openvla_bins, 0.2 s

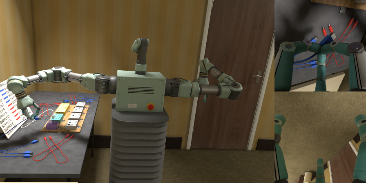R 457 39 1601, -7 96 27, -9 -28 96, 142, tips 0 -82 147, 71 41 147, -71 41 147. L -644 167 1363, 26 89 37, 72 -44 54, 2, tips 0 10 129, 9 -2 132, -8 -2 133. Base. Camera 719, 7 -96 -27

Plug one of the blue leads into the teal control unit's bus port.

128 128 128 128 128 128 255 128 128 128 128 128 128 128 128 128 148 119 151 104 103 130 0 128 128 128 128 128 128 128 128 128 128 128 128
